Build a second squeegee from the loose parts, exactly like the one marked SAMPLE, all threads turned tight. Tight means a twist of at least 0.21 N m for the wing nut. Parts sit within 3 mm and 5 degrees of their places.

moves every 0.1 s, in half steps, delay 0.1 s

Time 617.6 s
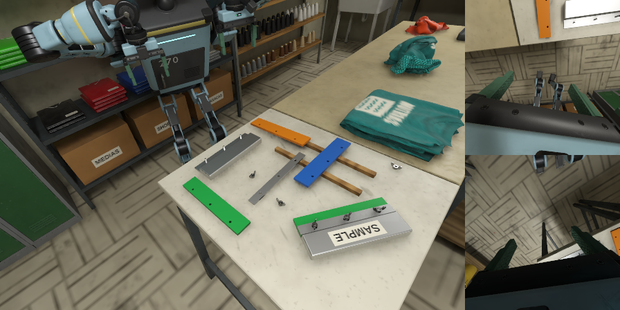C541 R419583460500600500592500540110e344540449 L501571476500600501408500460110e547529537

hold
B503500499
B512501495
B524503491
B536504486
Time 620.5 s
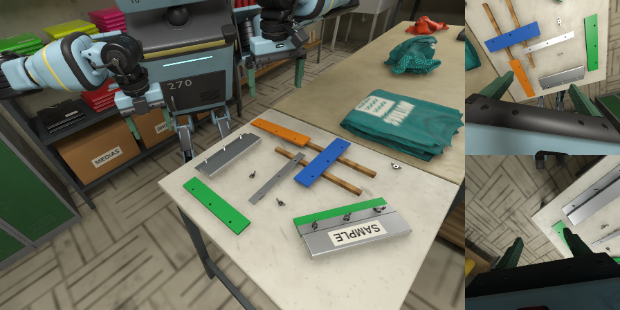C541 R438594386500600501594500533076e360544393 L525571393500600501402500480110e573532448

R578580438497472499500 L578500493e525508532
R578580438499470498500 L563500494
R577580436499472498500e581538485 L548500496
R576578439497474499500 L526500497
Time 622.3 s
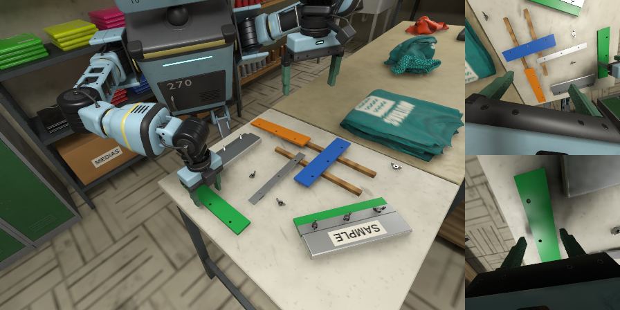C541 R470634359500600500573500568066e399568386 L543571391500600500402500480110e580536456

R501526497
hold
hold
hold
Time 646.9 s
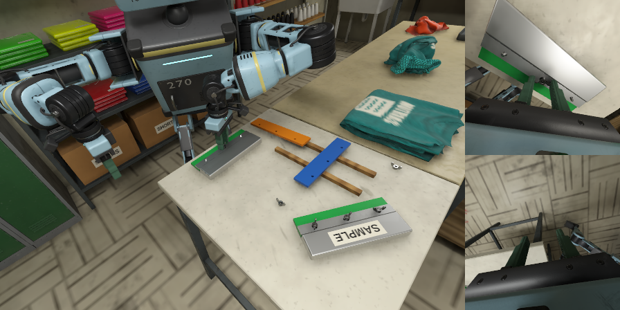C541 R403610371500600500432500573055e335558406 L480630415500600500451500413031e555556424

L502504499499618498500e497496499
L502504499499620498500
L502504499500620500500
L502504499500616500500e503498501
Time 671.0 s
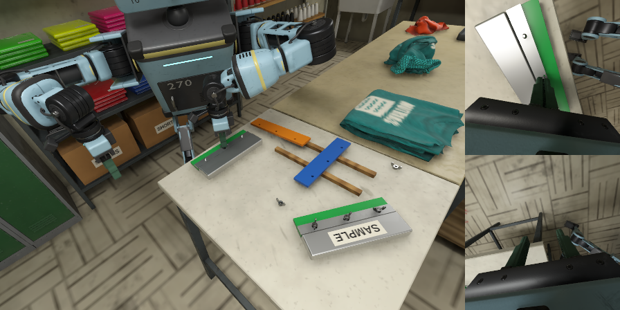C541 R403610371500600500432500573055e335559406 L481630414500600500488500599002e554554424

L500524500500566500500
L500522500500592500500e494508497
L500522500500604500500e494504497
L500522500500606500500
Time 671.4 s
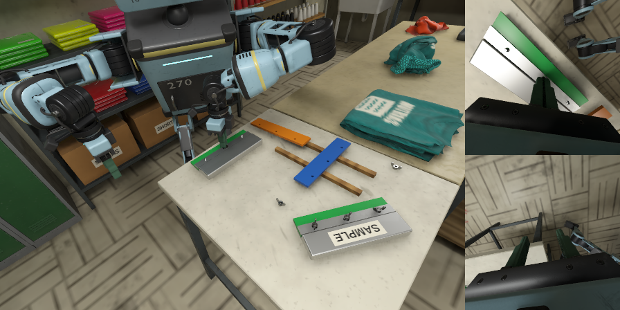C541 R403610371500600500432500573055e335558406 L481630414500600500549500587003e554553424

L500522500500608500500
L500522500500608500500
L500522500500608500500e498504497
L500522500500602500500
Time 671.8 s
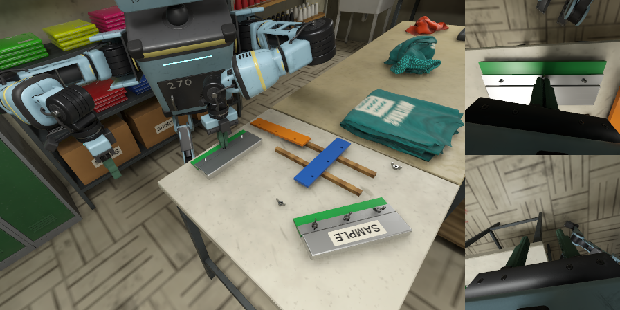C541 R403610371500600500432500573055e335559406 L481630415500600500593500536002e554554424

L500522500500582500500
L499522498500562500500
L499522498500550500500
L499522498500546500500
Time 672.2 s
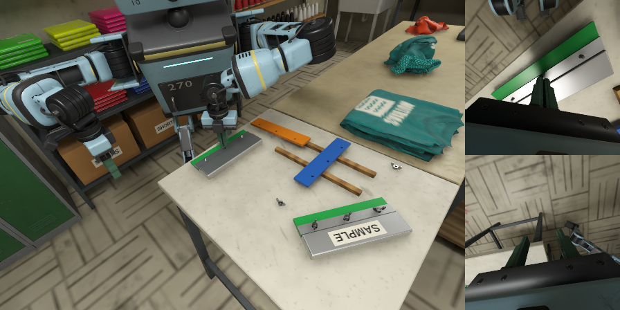C541 R403610371500600500432500573055e335560406 L481630415500600500597500478002e554553424

L499522498500546500500e495504496
L499522498500544500500
L499522498500534500500
L499522498501524502500
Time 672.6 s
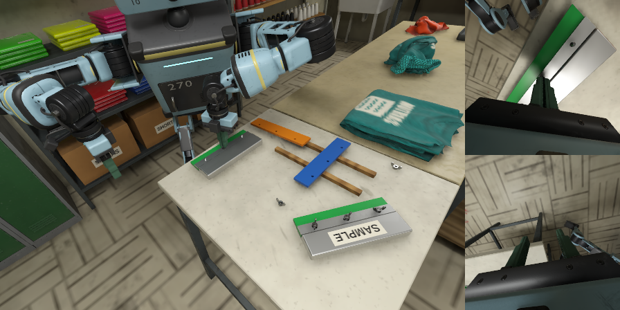C541 R403610371500600500432500573055e335559406 L481630415501600500587499451002e554553424

L499522498501518502500
L499522498500518500500
L499522498500518500500
L499522498500518500500
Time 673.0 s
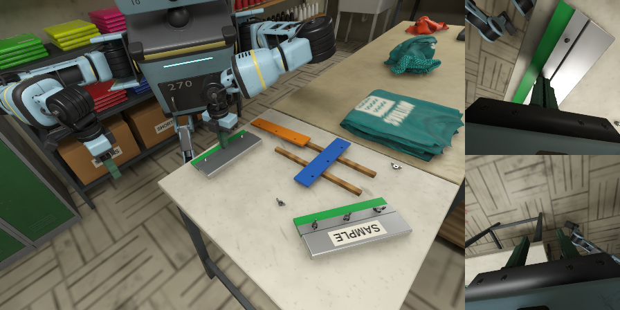C541 R403610371500600500432500573055e335560406 L481630415500600500580500441002e554553424

L497522499500516500500
L497522499501516502500
L497520499501518502500
L497520499501518502500
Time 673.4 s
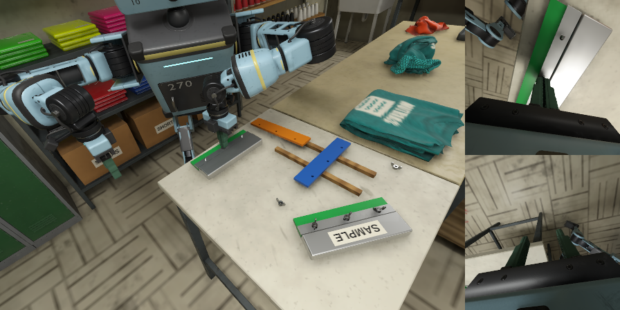C541 R403610371500600500432500573055e335559406 L481630415500600500575500434003e554553424

L497520499500518500500
L497520499500518500500
L497520499501518502500
L497520499501518502500
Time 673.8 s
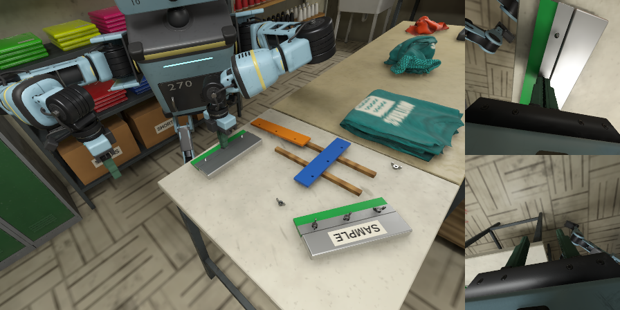C541 R403610371500600500432500573055e335559406 L481630414500600500566499425003e554553424

L499500498500496500500
hold
hold
hold
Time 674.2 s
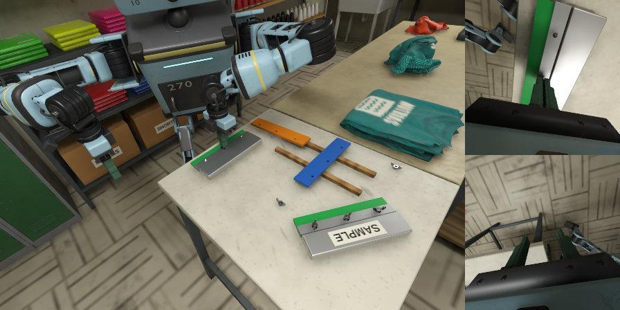C541 R403610371500600500432500573055e335560406 L481630414501600500567499426002e554553424

hold
L500500500500500500520
hold
hold
hold
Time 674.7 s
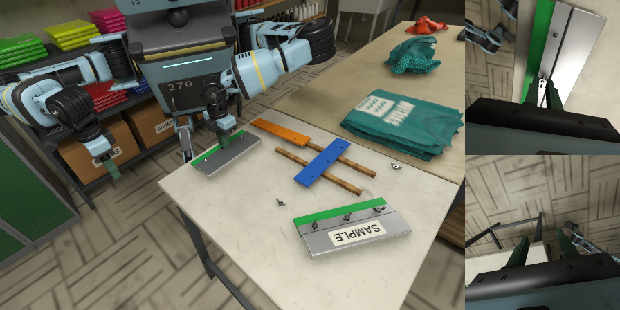C541 R403610371500600500432500573055e335559406 L481630414501600500567499426022e554553424

hold
hold
L506478490500482500528
L516456475500460500500
L530458451500432500500e519476517
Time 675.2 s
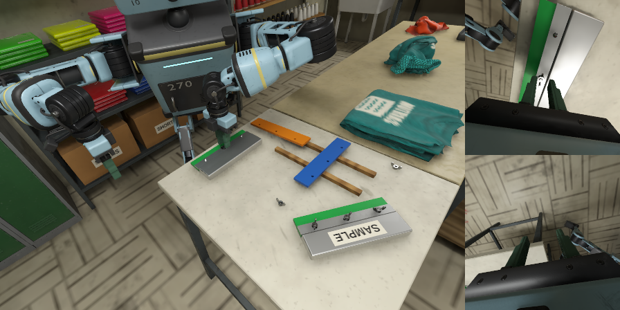C541 R403610371500600500432500573055e335559406 L482626412501600500577499436036e556551425

L541478434500408500500e515484515
L547490421500396500500e516494512
L549498420500396500500e511500508
L550498417500394500500e507500505
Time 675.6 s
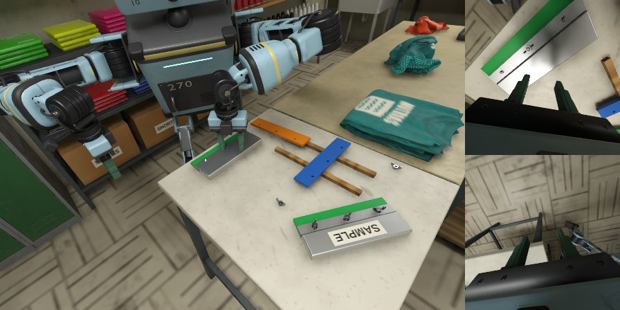C541 R403610371500600500432500573055e335559406 L491622396501600500600499504050e559549428

L548500418498392501500e503504501
L549500420498394501500e496500497
L549502420500394500500
L549502420500394500500
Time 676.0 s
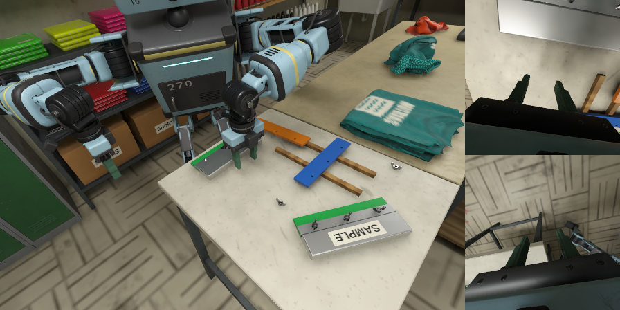C541 R403610371500600500432500573055e335559406 L500622380500600500574500568050e559549428

L548498418497394499500e481504486
L549502420499394498500e475504484
L547504421500396500500e470512480
L544516427500402500500e467520477
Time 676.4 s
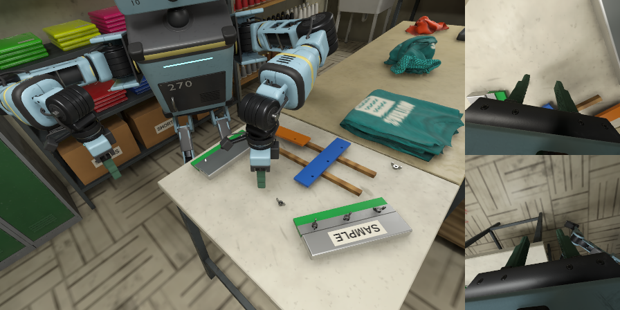C541 R403610371500600500432500573055e335559406 L511623363500600501503499600050e555551425

L537524436497410499500e464520477
L525536459497422499500
L512538480497442499500
L504528495500468500500
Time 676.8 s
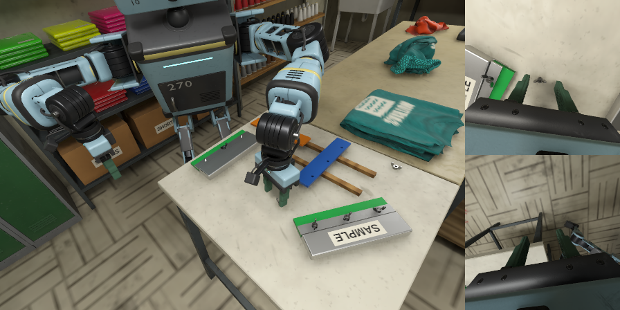C541 R403610371500600500432500573055e335559406 L517628351500600500444500583050e548555420

L502510499500490500500
hold
L498500501
hold
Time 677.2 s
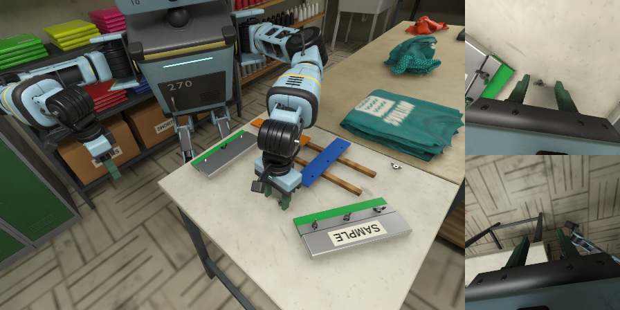C541 R403610371500600500432500573055e335559406 L517631351500600500436500577050e547558420

hold
hold
L512508509500494500493
L523516517500490500500
L522524515500492500500
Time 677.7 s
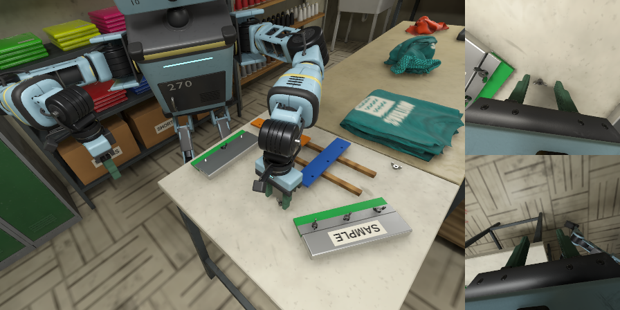C541 R403610371500600500432500573055e335559406 L520632352500600500434500575043e550558421

L508526507500496500500
L501518502
hold
hold
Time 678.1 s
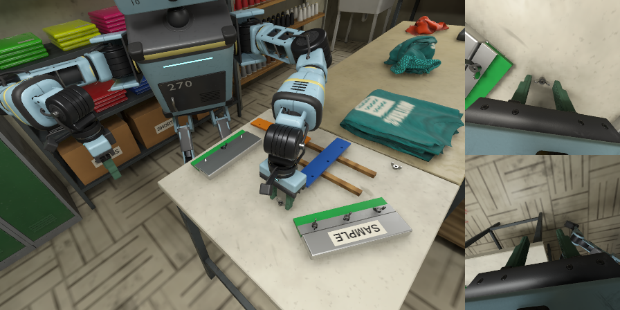C541 R403610371500600500432500573055e335559406 L521636353500600500432500574043e551560421

hold
L500500500500500500460
L500500500500500500460
L500500500500500500460
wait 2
L500500500500500500463
hold
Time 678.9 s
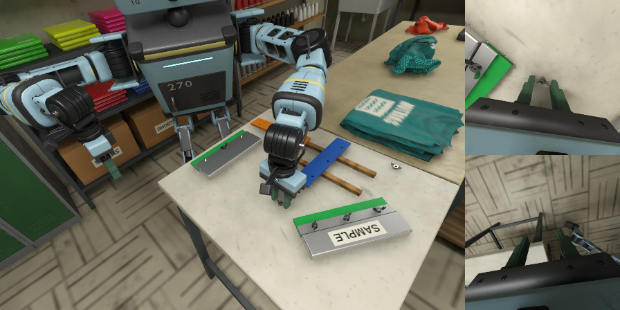C541 R403610371500600500432500573055e335559406 L521636353500600500432500573031e551560421

hold
L498482501500490500500
L495448503500474500500e500462504
Re499498498 L478432517500452500500e501438511
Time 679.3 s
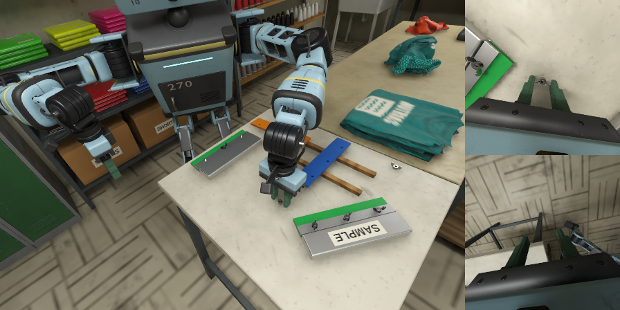C541 R403610371500600500432500573055e335559406 L521631354500600500426500567031e551556422

L452440541500432500500e501434513
L434460558501420502500e502442515
L429476561501418502500e494452510
L425490563501418502500e487460505
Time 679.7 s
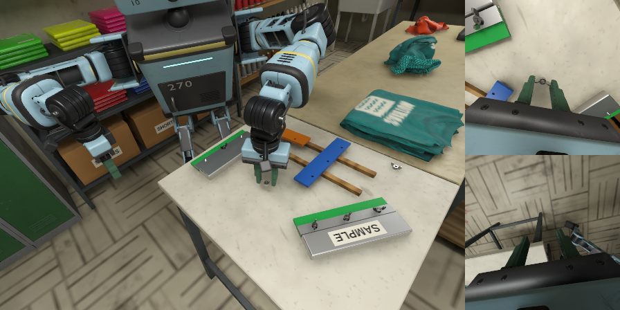C541 R403610371500600500432500573055e335559406 L508621364501600500402501518031e551543425

L422500565501418502500e479462503
L420500566499418503500e473460501
L419500568501414502500e462460498
L421498567501414502500e458460498
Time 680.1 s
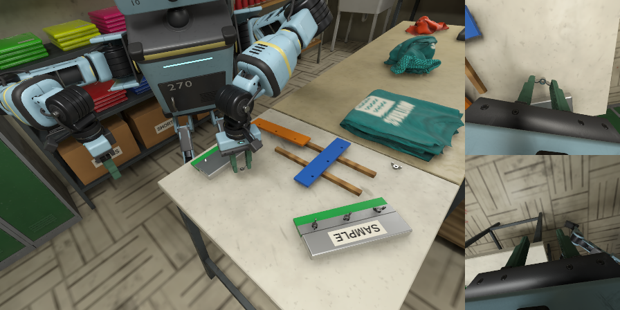C541 R403610371500600500432500573055e335559406 L492621379500600500409500458031e545535425

L419500568501414502500e449458499
L419502568501414502500e438454500
L419506568501412502500
L435518555500422500500e446484494
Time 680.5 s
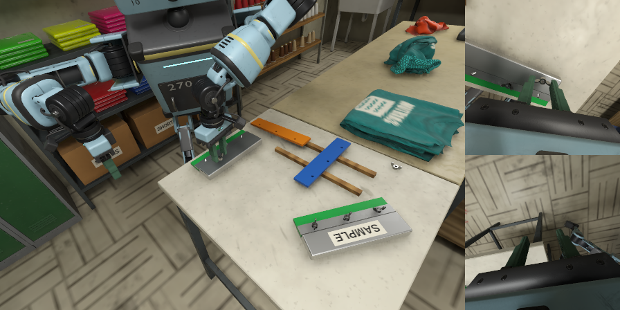C541 R403610371500600500432500573055e335559406 L477622392500600500445500416031e536527425

L457530538500438500500e471514484
L477526520501462502500e489522485
hold
hold
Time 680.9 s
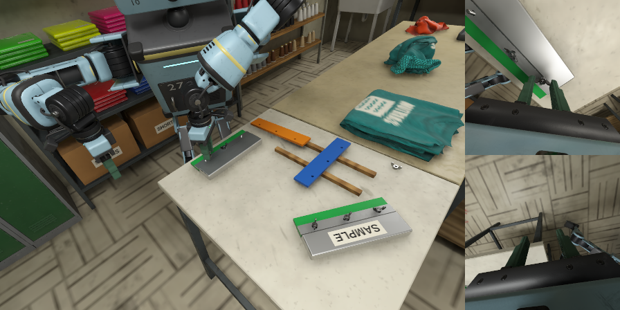C541 R403610371500600500432500573055e335559406 L469627399500600500481500402031e528528423

hold
hold
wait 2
L488502502
L475502505
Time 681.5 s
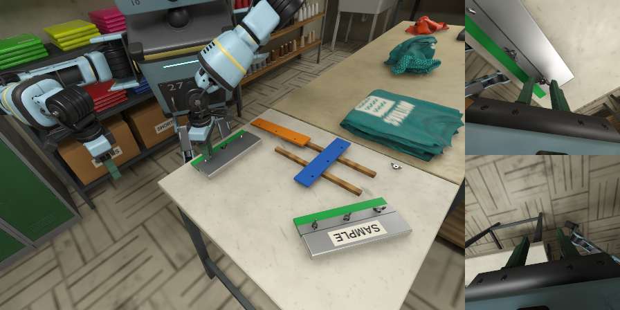C541 R403610371500600500432500573055e335559406 L469626399500600500481500402031e528528423

L477504504
L488504502
L496506500
L500508500
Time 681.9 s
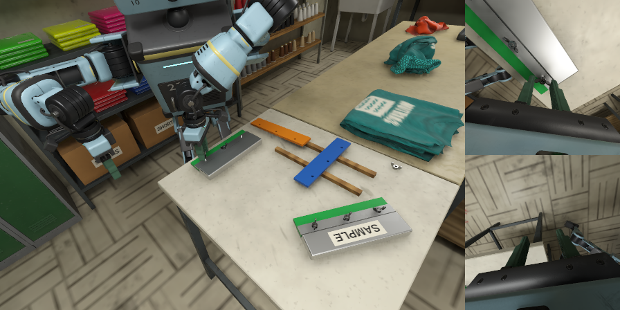C541 R403610371500600500432500573055e335559406 L464627400500600500481500402031e524528422

L500510500
L500510500
L500510500
L500512500
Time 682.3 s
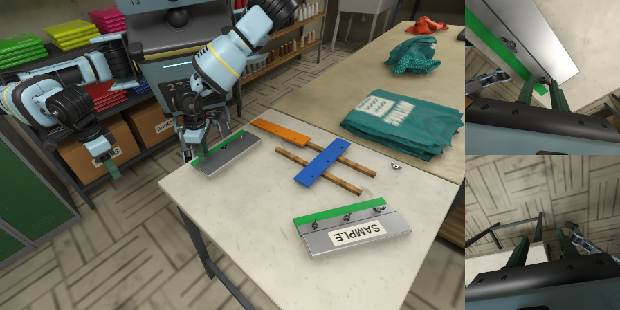C541 R403610371500600500432500573055e335559406 L465629400500600500481500402031e524530421

hold
hold
L500504500500546500500
L503504501500594500500e517522493
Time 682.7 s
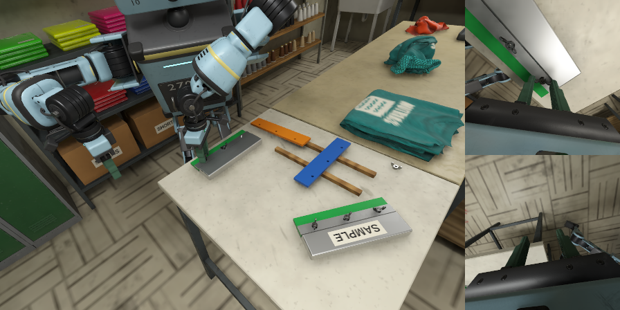C541 R403610371500600500432500573055e335559406 L465630400500600500477500403031e524530421

L503504501500614500500
L503504501499616498500
L503504501500616500500e518530492
L503504501500616500500
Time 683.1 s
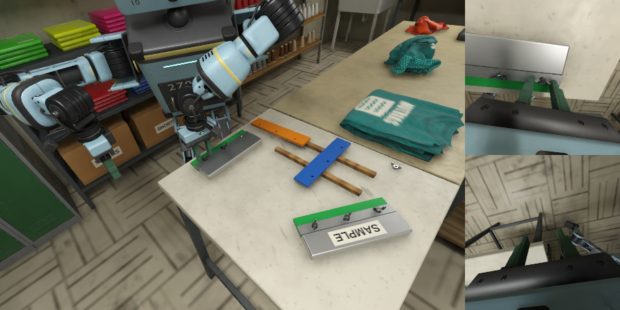C541 R403610371500600500432500573055e335559406 L465630400500600500408500460031e529536419

L503504501499616498500e513522495
L503504501499616498500
L503504501501616497500e511520496
L503504501501616497500
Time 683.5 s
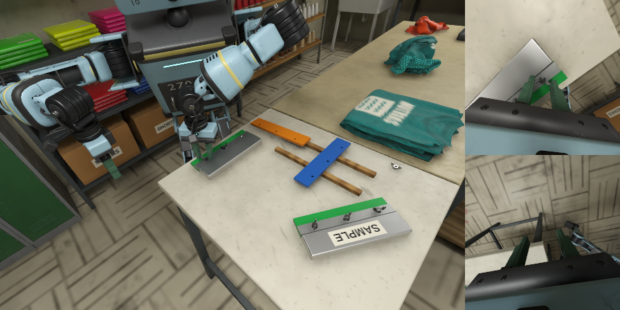C541 R403610371500600500432500573055e335559406 L465630400500600499406500533031e532540418

L502504499501616497500e510518497
L502504499499616498500
L502504499499616498500e510520497
L502504499499616498500
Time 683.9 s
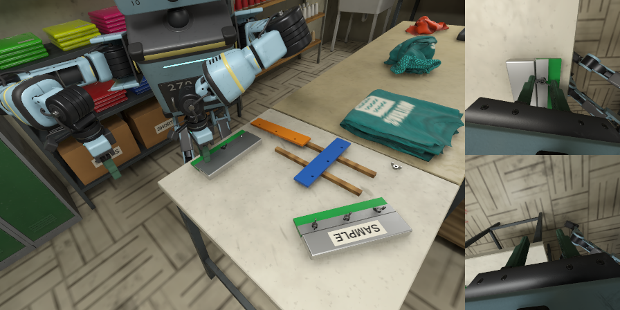C541 R403610371500600500432500573055e335559406 L465630400500600500473500596031e534545417

L502504499501616497500e505516497
L502504499501616497500
L502504499499618498500e503514498
L502504499500616500500
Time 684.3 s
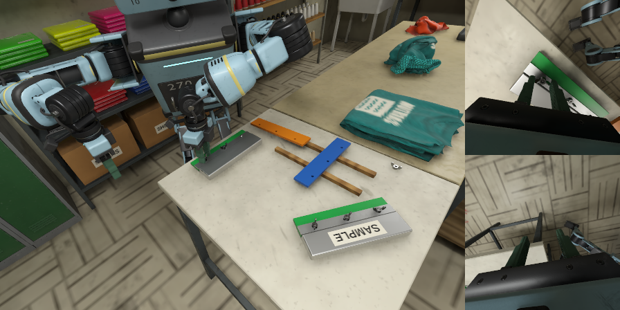C541 R403610371500600500432500573055e335559406 L465630400500600500555500584031e535548417

L502504499500616500500e502510499
L502504499499616498500
L500504500499616498500
L501504502499616498500e503514498
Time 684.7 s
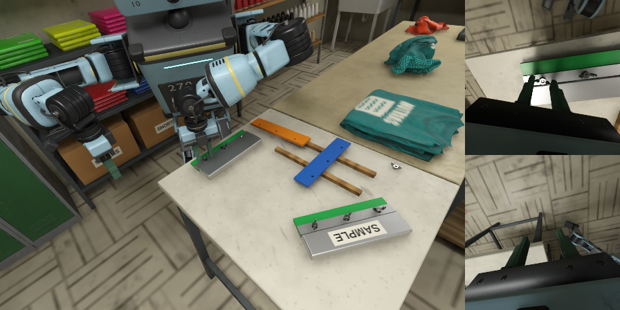C541 R403610371500600500432500573055e335560406 L465630400500600499599500514031e537551417

L501504502501618497500
L501504502501618497500e502508499
L503504501501616497500
L503502501500608500516e502508499
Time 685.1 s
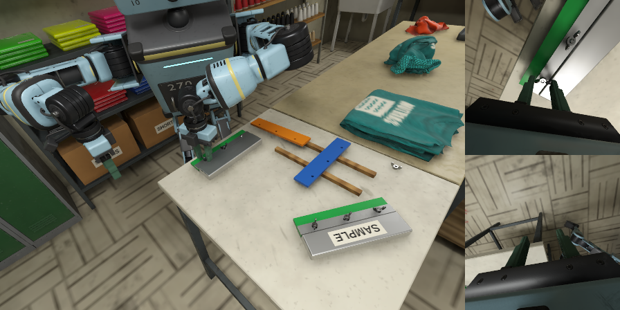C541 R403610371500600500432500573055e335559406 L465630400500600500575500434031e537553416

L503502501500568500500
hold
hold
L500500500500492500500
